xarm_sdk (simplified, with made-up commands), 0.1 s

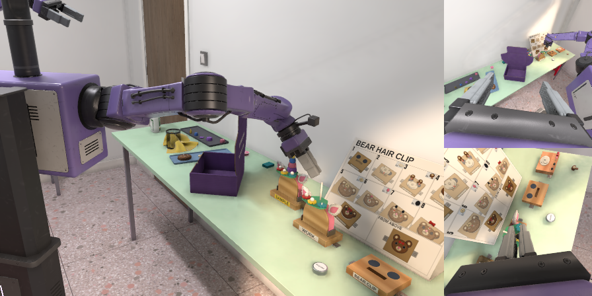R 233 -765 225, -15 -59 -79, -97 26 0, 11. L 438 110 638, 17 -87 -47, -98 -12 -15, 94. Base. Camera -773 -726 647, 92 22 -34, 23 -97 0
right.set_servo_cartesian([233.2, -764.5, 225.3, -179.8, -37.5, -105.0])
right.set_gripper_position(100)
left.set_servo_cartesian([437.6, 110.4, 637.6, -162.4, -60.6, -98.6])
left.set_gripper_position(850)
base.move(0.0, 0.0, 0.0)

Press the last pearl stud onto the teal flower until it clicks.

right.set_servo_cartesian([226.7, -792.4, 176.1, -179.6, -37.7, -105.1])
right.set_gripper_position(0)
left.set_servo_cartesian([437.8, 110.5, 637.5, -162.5, -60.6, -98.5])
